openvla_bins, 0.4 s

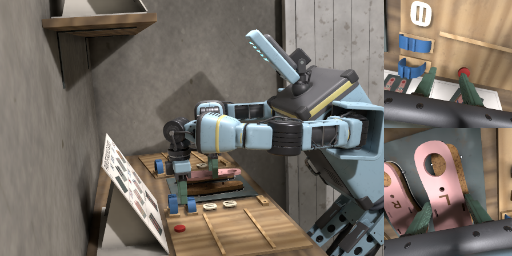R 78 162 1637, 7 98 19, 14 18 -97, 66. L -28 209 1357, 7 98 20, 15 19 -97, 46. Base. Camera 559, -6 -98 -19

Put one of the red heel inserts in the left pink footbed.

131 140 119 128 128 128 133 121 152 95 128 128 128 108 128 128 128
